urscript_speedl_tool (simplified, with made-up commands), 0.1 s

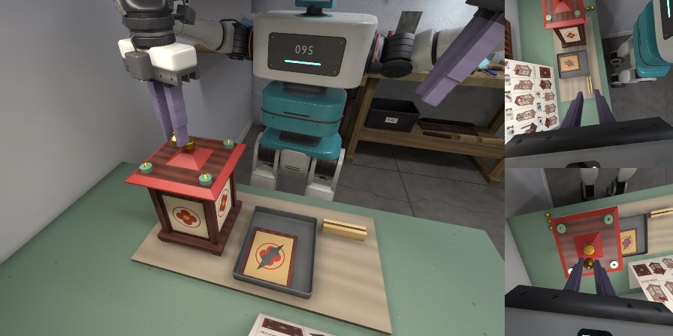R -149 238 399, 0 100 1, 83 1 -56, 25. L 297 143 384, -30 95 8, 26 0 97, 28. Base. Camera 552, 0 62 78, 100 -1 0

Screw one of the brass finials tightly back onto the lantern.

right: speedl(in_tool([-0.073, 0.174, 0.036, 0.00, -0.02, -1.78]), a=5)
right: rq_move(217)
left: speedl(in_tool([0.000, 0.000, 0.000, 0.00, 0.00, 0.00]), a=5)
left: rq_move(200)
set_base([0.000, 0.000, 0.00])
